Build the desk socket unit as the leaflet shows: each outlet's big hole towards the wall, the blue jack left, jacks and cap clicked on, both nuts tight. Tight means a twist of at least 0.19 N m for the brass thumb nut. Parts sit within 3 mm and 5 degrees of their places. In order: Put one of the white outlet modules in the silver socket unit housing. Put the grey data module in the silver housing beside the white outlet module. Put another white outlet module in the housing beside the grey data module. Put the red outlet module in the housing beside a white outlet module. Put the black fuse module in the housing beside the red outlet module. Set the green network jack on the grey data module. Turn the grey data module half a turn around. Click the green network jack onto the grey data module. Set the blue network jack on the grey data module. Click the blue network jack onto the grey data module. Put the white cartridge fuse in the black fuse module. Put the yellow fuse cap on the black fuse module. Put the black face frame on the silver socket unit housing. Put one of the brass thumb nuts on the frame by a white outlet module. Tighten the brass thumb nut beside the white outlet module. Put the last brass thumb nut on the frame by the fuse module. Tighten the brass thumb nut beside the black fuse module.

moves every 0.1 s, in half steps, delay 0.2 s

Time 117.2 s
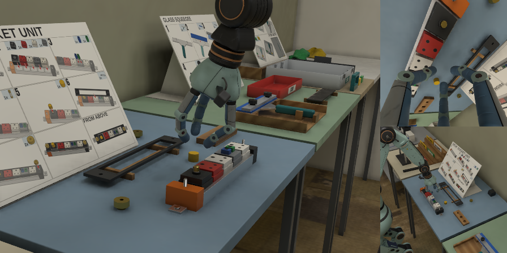C516 R506567472475595516413470540033t500475647i521512647m479512646e565437429

R496538585477500467500
R499540560481500472500
R500530532488500482500
R500514510
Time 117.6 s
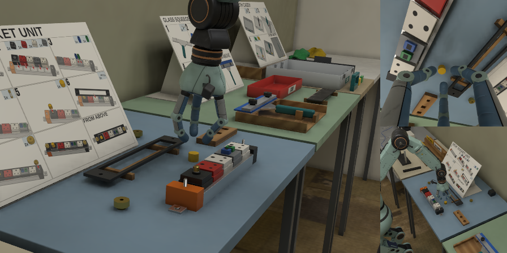C516 R506574492495600503410494542033t500475647i521512647m479512646e554447444

hold
hold
hold
R498516503
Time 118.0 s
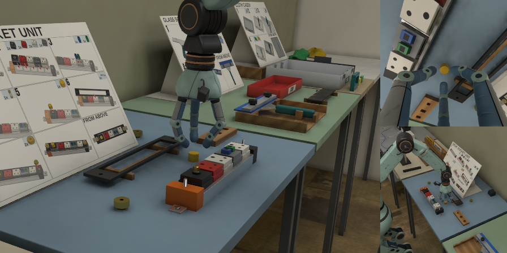C516 R506577494500600500409500542033t500475647i521512647m479512646e550453450

R498532503500498500500
R496536502
R497530500
R500516500
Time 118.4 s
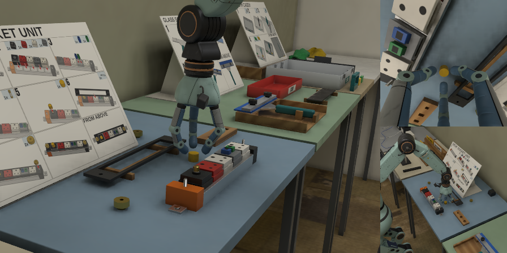C516 R506581494500600500409500541033t500475647i521512647m479512646e548455451

hold
R500500500
hold
Rt500505500i495498500m503498500
hold
Rt500505500i495497500m503498501
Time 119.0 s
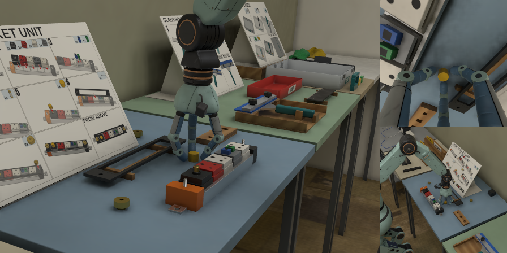C516 R505584495500600500409500541033t500475647i521512647m479512646e547457453

Rt500505500i495497500m504498500
Rt500505500i495497500m504498500
Rt500505500i495497500m505497500
Rt500501500i498499499m501499500
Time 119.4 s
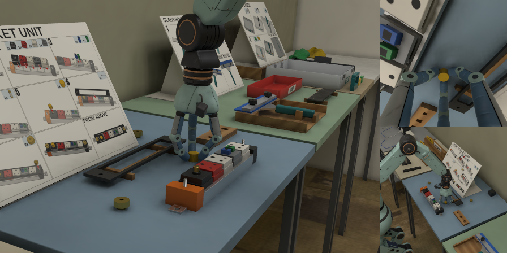C516 R505584495500600500409500541022t500482647i516509647m482510647e547457453

Rt500505498i493496496m506496497
Rt500509495i488493492m511493493
Rt500511494i486491492m514492492
hold
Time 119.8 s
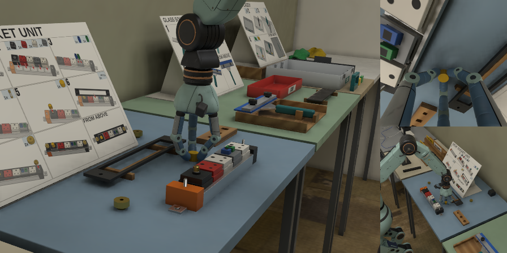C516 R505584495500600500409500541017t500484647i513508647m485509647e547457453

Ri487492493m513493493
hold
hold
R502484494503500502500
R502462484507500507500
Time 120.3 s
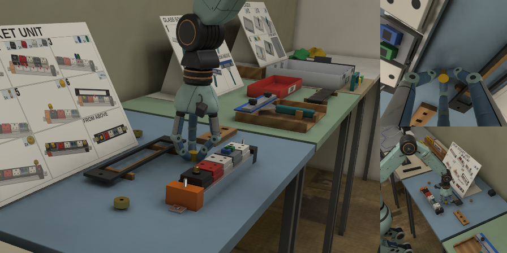C516 R505584495500600500409500541016t500484646i513508646m485509646e547457453

R504442463515500520500
R503428443522500531500
R504428422521502529500
R503440406516502526500
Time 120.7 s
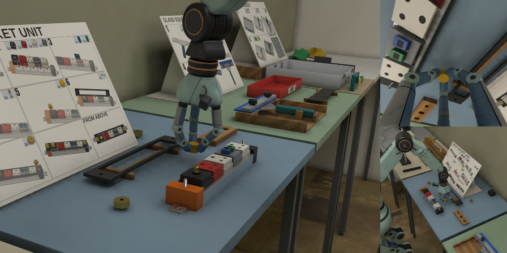C516 R506577491492599506409490541016t500484646i513508646m485509646e552449446

R501466398504500515500
R500488392494500501500
R497502390483502483500
R495508396475502465500
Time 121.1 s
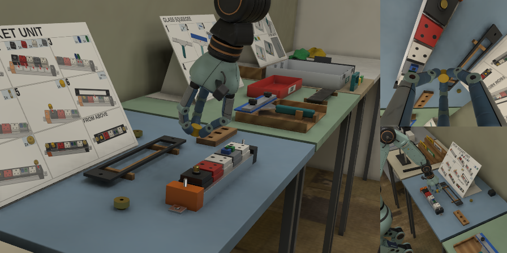C516 R506564472474595518414469540016t500484646i513508646m485509646e566436429

R497516422477502464500
R496522450482500470500
R497518476488500482500
hold
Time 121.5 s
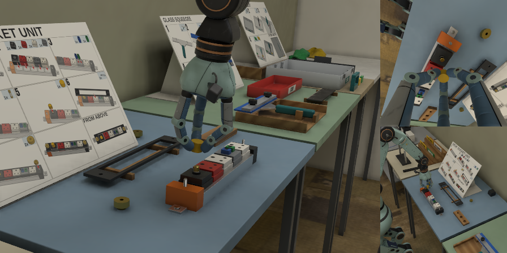C516 R506565450492600505411491544016t500484646i513508646m485509646e563437425

hold
R502500501
hold
R501502498
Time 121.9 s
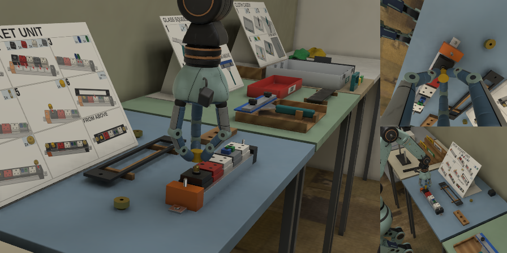C516 R506568447500600501410500544016t500484646i513508646m485509646e559439426

R502506497
R502506497
R501506498502500501500
hold
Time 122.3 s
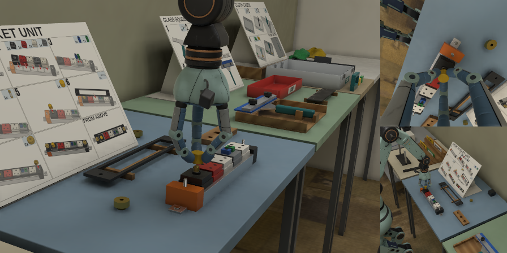C516 R507569446500600500410500544016t500484646i513508646m485509646e559439426

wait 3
R498502499
R498506499
R500508500
R500510500
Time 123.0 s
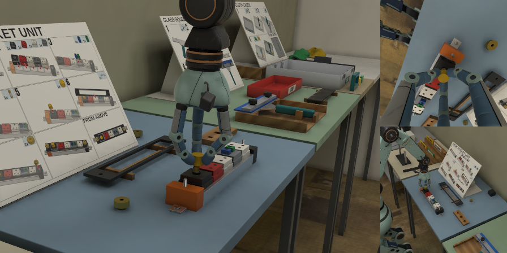C516 R507569446500600501410499544016t500484646i513508646m485509646e558439426

R500510500
R500510500
R500508500500500503500
R500508500
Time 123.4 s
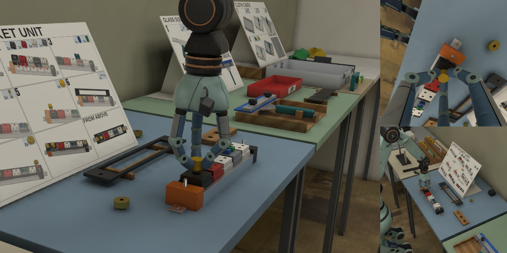C516 R506572446500600501410499544016t500484646i513508646m485509646e557440427

R500510500500500500500
R500512500
R500514500
hold
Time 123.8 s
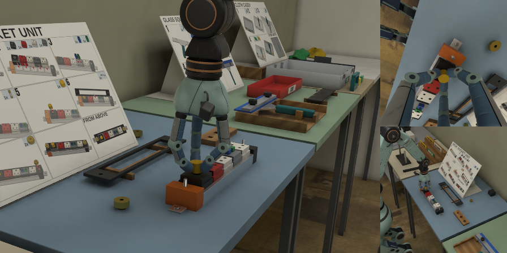C516 R506573446499600501410498544016t500485646i513508646m485509646e556441427

hold
R502506501t500508497i490494495m510494495
R502504501t500503499i497498499m503498499
R500504500t500499500i501500500m499501500
R500500500t500497500i502501500m497502500
R500484500t500495500i504502500m496502500
R497462505502500504500t500482500i516510499m485508500
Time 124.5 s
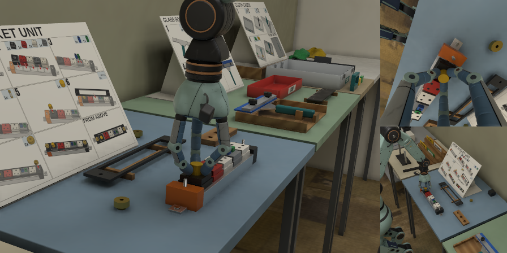C516 R506574446499600501410498544018t500484646i514508647m484509646e556441428

R480448525509500521500t500476500i522513500m480511500
R462448547516500536500t500481500m484509500
R454458573517500534500
R450474592514500525500
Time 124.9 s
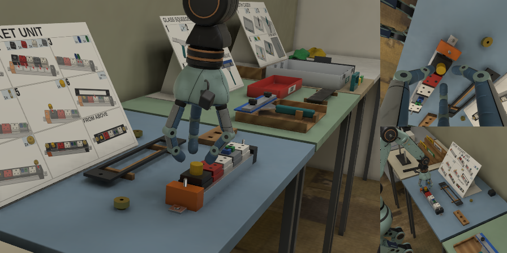C516 R503565450488599506411486544057t500462647i531518647m468518646e564436425

R435504596503500502500
R420534588493500483500
R410550579486500471500
R413552568485500470500
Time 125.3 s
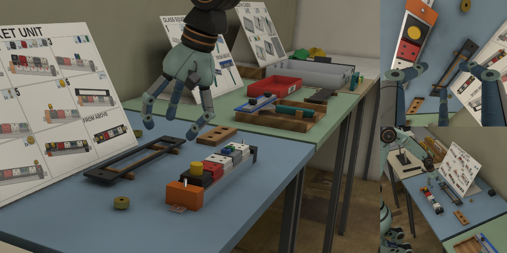C516 R492561467476596512413473542070t500457646i537522647m463521646e560439429

R433548550487502476500
R455540532493502485500
R478522517497500493500
hold
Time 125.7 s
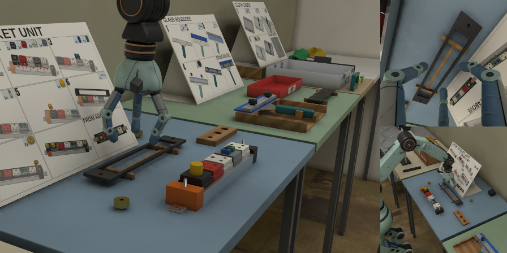C516 R474572481498600501410497544070t500457646i537522647m463521646e538459444

hold
hold
R498500499t500488500
Rt500490500
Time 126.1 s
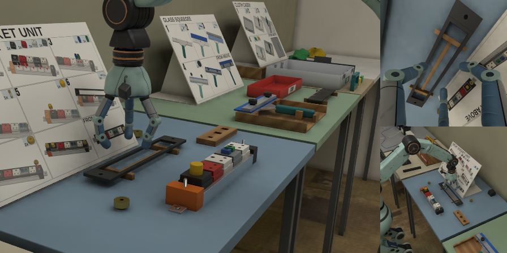C516 R472575483501600500410501544070t500457646i537522647m463521646e534464446

R500500500t500490500
Rt500491499
Rt500492499
Rt500494500
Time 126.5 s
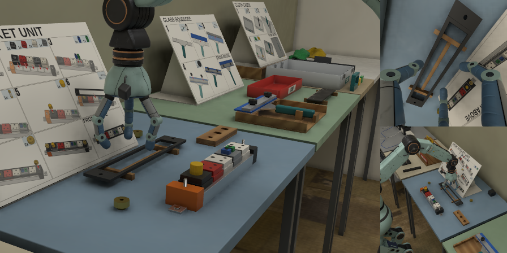C516 R472575483501600500410500544077t500446647i537522647m463521646e534464446

hold
Rt500497500
Rt500497500
hold
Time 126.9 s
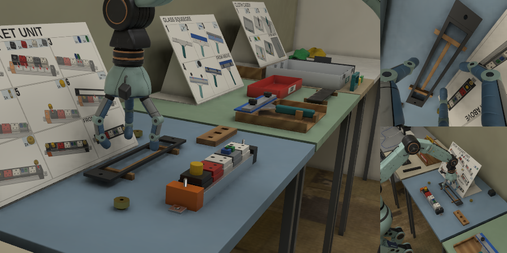C516 R472575483500600500410500544083t500437646i537522647m463521646e534464446

Rt500498500
Rt500498500
R500504500
R498518499t500498500
R498534496
R498538496500498503500
R498534499
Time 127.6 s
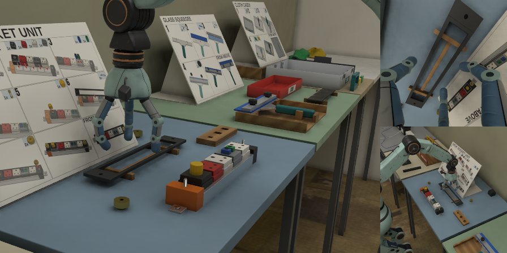C516 R472577483500600500410500544085t500434646i537522647m463521646e533465446

R500518500500500500500
hold
hold
hold
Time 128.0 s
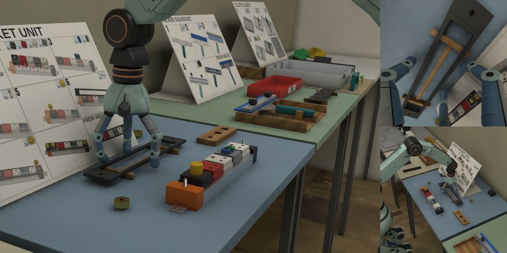C516 R471584482500600500410500544086t500433646i537522647m463521646e531468447

Rt500512501i495497500m504498500
hold
Rt500511501m504498501
Rt500507499i496497500m504498500
Rt500505499i496497500m504498500
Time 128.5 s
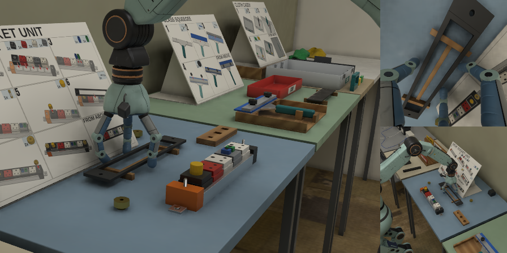C516 R471584482500600500410500544076t500442647i534520647m465520646e531468447

Rt500505499i496497500m505497500
Rt500506499i496497500
Rt500508500i496497500m504496500
Rt500509500i496496500m504495500
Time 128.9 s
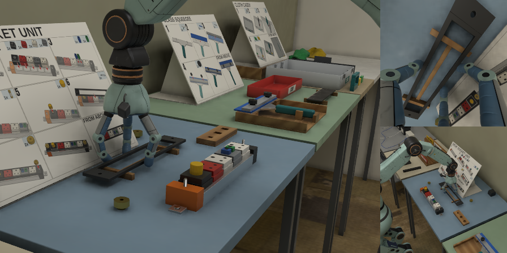C516 R471584482500600500410500544067t500447646i531518647m469518647e531468447

Rt500509500i495494499m504494499
Rt500510500i495493498m505493498
Ri495492498m505492498
R502498501
R507484497502500501500
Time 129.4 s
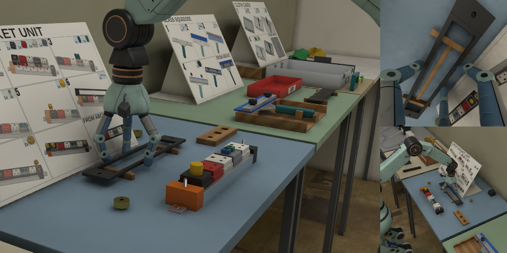C516 R471583482500600500410500544064t500449647i530518648m471518648e531468447

R516466492504500505500
R543452477508500513500
R574444462513500524500
R592438453516500529500
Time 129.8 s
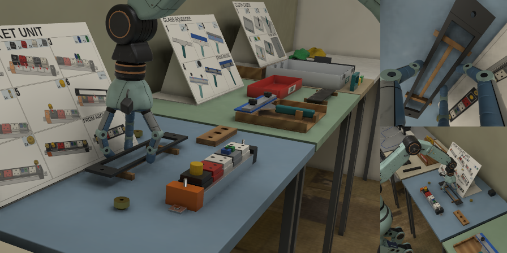C516 R473580482498600501410498544064t500448647i530518647m471517647e534464446

R601438451516500526500
R605454449504500505500
R600478453488500482500
R576502465480500469500
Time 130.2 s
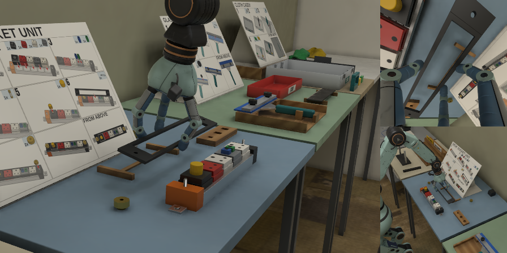C516 R491567473478597513413474542064t500448647i530518647m471517647e556442434

R549518479480500466500
R524518490487500476500
R507508497
R501502498
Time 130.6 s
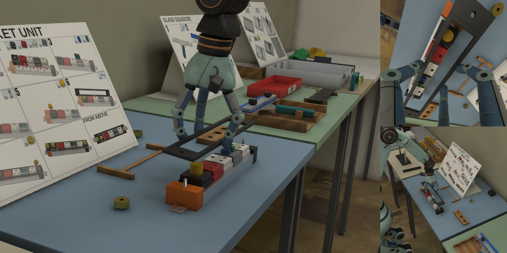C516 R509566465496600502410496544064t500448647i530518647m471517647e561439431

hold
R500502500
R500514497
R500528493501500498500
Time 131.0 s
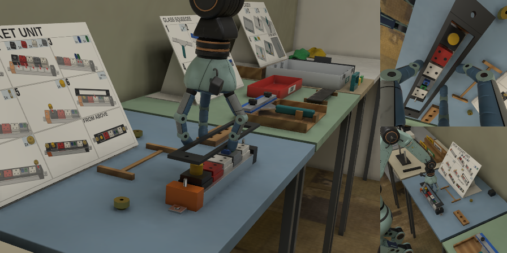C516 R510566464498600501410498544064t500448647i530518647m471517647e560439432

R501532496
R501528498
R500514500
R500504500
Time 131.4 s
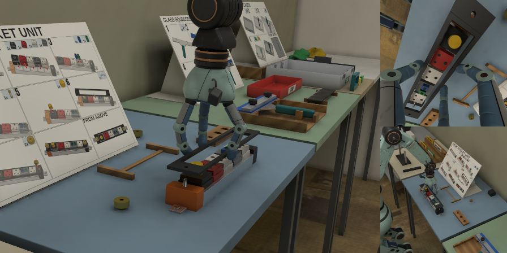C516 R510571463499600501410499544064t500448647i530518647m471517647e557441433

hold
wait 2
R500500500502500501500
R500502500
R500506500
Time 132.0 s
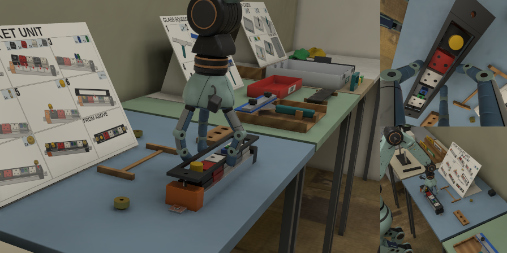C516 R510573463499600501410499544064t500448647i530518647m471517647e556442434

R500510500
R500510500
R500508500
R500508500
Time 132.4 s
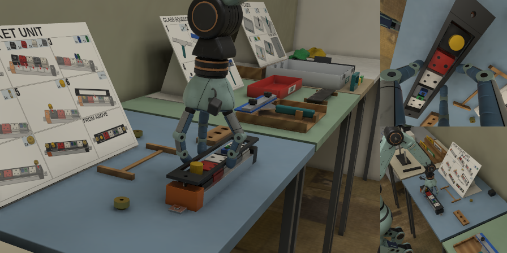C516 R510575463499600502410498544064t500448647i530518647m471517647e555442434

R500510500
R500510500
R500508500
R500504500
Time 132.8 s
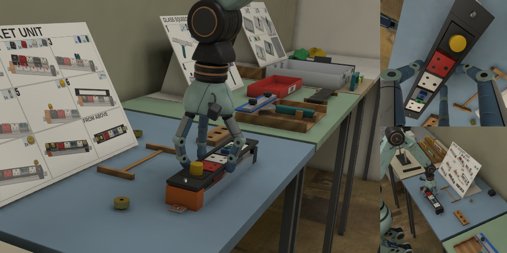C516 R510577464499600502410498544064t500448647i530518647m471517647e554444435

hold
hold
Rt500490499i505503500m495503500
Ri506503500m494503500
Rt500490499i506503501m494503501
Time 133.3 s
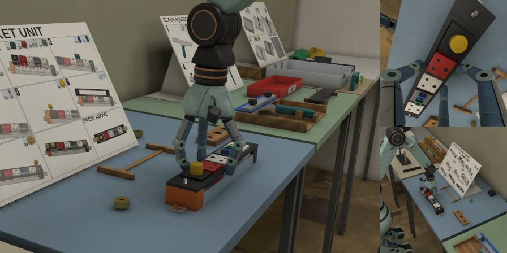C516 R510578463499600502410498544064t500448647i530518647m471517647e553444435

Rt500493499i506503500m494503500
Rt500496500i503502499m497502499
hold
Rt500499501i500500499
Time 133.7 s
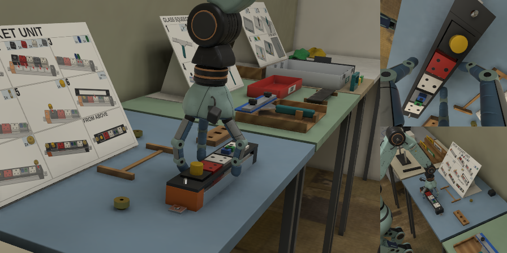C516 R510578463499600502410498544083t500436646i537521648m464521648e553444435

Rt500499501
Rt500498501
hold
Rt500499500
hold
R500498500t500513499i495497500m505497500
R502480501t500519500i490494500m510494500
R499458504502498504500t500518500i490494500m510494500
R494444515512490518500t500512500i490494500m510494500
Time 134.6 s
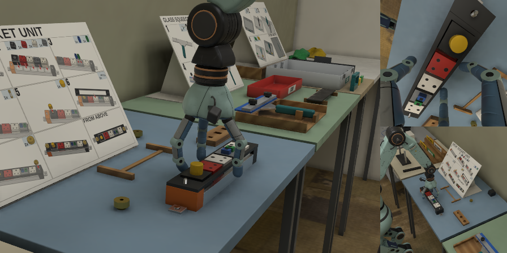C516 R510577464499600502410498544078t500440647i535520647m465520647e555443435

R486440534524478529500t500512500i496497500m505497500
R473452569529454525500t500512500i496498500m504497500
R461468600531436515500t500512500
R454482617532426503500t500513500i498499500
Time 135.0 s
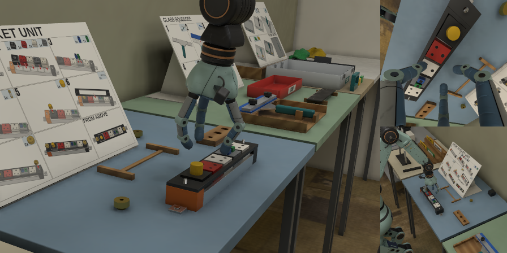C516 R508566468486598511408483535051t500456647i525514647m475514647e563438430

R453492621532424493500t500503499i496497499m504498499
R452500623530426485500t500505498i491495497m509496497
R451506622527428482500t500503499i498499499m502499499
R445516620519430477500t500507499i496498498m505497498
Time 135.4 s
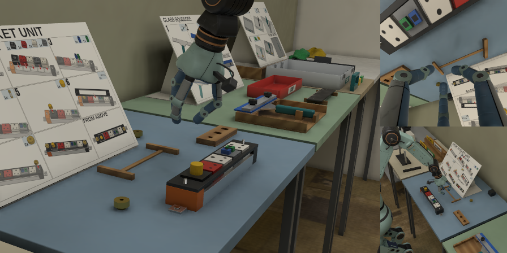C516 R498561492473594521405477479038t500471647i522513646m478512647e560441437

R442524613510438473500t500502501i505503502m495503502
R441534590495456472500t500500501
R443540567485472472500
R446542555481480475500
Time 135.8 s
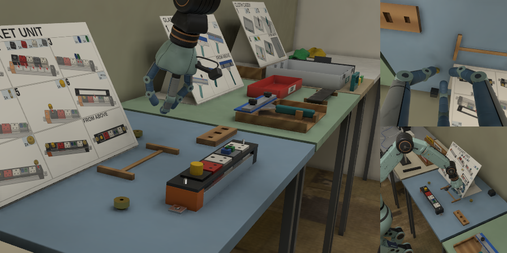C516 R486564517478595520427497432028t500475646i518511645m482510645e549455453

R454546544482484477500
R465546532484490481500
R480528515490496490500
hold
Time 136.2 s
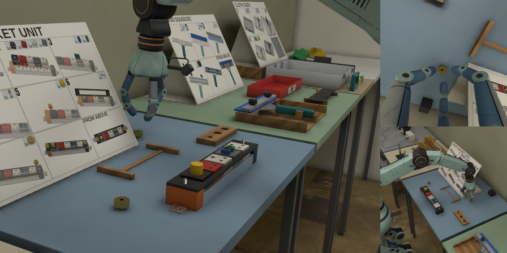C516 R475573530495600504440501420035t500474646i522513647m478513647e536483468

R500500500502500501500
hold
hold
R494516498
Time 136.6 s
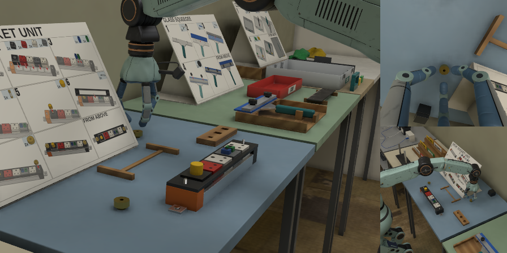C516 R473577531500600500442500418035t500474646i522513647m478513647e533495472

R492532497
R494538498
R497532500
R500518500
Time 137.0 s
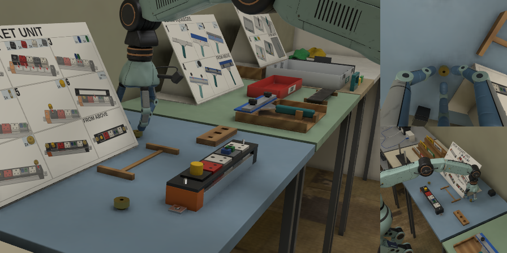C516 R472581531500600500442500418035t500474646i522513647m478513647e532498472

hold
hold
Rt500505500i496497500m505497500
hold
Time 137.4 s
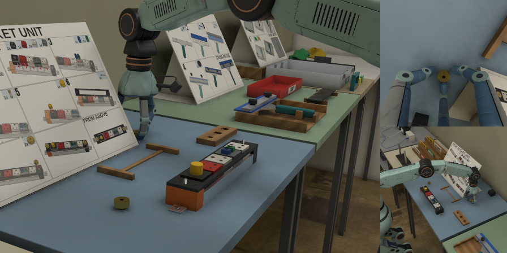C516 R471585531500600500442500418035t500474646i522513647m478513647e532500472

Rt500505500i495497500m505497500
Rt500505500i495498500m505497500
Rt500505500i495498500m505497500
Rt500501500i499500500m505497500
